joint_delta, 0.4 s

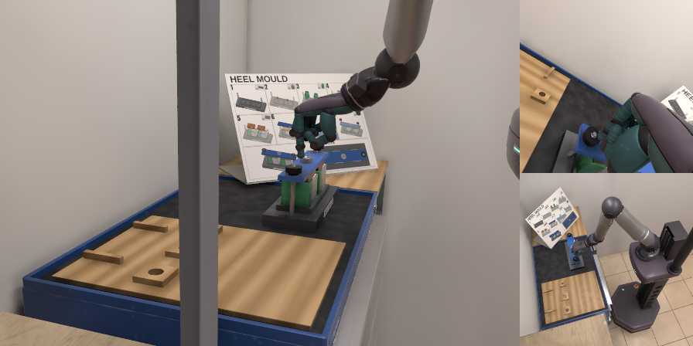R joints 14 40 -20 125 -36 -44 25, 493 -173 155, 26 -4 -97, 96 -14 26, 0, tips 21 44 80, 18 48 124, 6 43 75, -10 40 66, -22 39 60. Torso joints 931. Base. Camera 253 762 357, 32 -91 -25, -94 -34 3

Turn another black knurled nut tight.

R652547487375288480614500t500500500i500500500m500500500r500500501l500500500 B500500500
